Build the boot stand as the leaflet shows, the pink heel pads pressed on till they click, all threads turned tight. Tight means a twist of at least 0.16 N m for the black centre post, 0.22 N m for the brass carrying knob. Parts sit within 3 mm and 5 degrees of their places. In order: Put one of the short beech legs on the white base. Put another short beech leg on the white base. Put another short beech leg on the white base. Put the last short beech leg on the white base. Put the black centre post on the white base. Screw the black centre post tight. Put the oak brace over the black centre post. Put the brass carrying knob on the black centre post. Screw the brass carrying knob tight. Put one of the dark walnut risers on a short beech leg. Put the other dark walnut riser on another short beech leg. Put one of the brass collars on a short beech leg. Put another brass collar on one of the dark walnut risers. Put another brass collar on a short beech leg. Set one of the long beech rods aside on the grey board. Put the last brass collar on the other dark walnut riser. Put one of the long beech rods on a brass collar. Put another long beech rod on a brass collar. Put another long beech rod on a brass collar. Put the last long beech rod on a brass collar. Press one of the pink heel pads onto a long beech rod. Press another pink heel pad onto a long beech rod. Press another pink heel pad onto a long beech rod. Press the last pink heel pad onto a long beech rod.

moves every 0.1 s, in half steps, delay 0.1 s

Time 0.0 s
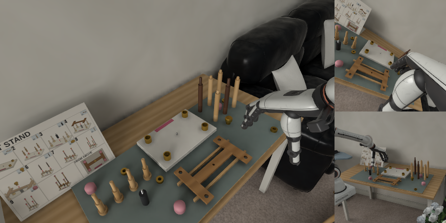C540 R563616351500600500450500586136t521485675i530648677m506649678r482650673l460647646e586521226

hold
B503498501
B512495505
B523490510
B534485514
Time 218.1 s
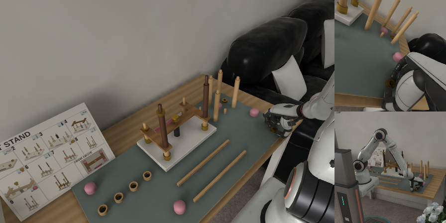C540 R615692428499600503464497593016t524540654i524593656m509562605r486557594l470555584e603541351

Rt500502500i500495500
Rt500503500i500495500
Rt500503500i500499500
Rt500500499i500498499r500500499
Rt501502499i501496498m500500497r500501497l500501498
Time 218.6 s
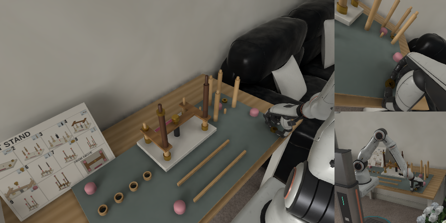C540 R615692428499600503464497593013t524542655i525590657m509562605r486557594l470555584e603541351

Rt501504498i501494497m500499495r500500496l501501496
R498496499r500500496
R498482499t501506499i501494499m500500495r500500496l501501496
R498464499i501495499m500500495r500500496l501501497
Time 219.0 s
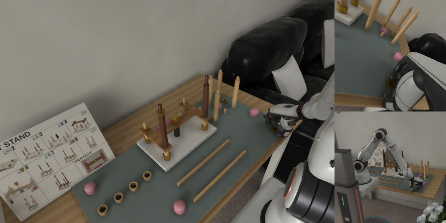C540 R615692428499600503464497593012t524542654i525589656m509561601r486557590l470556580e603540350

R498440499r500501496l501501497
R498420499i501494498m500500496r500501496l500501497
R497406501m500500496r500501496l500501497
R493400505499496502500
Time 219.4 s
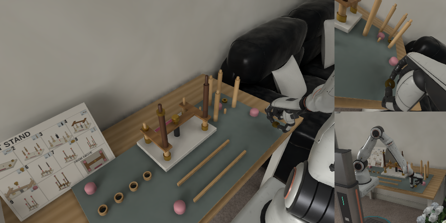C540 R615680428500600504464496593012t524542655i525589657m509562596r486558585l470558577e598534344

R480404521499490502500m500501496r500501496l500501497
R464416538497484501500
R446438555497476501500
R435460567499470502500m500501498r499502499
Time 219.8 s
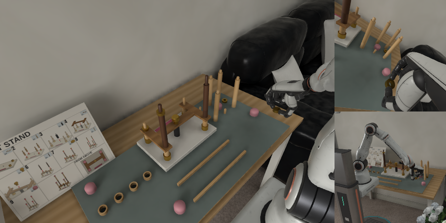C540 R611660432499600504458496591012t524542655i525588657m509563590r486559581l469559573e591528335

R430474572499468502500
R430480572500468500500
R426482572502468501500
R425482569501468503500
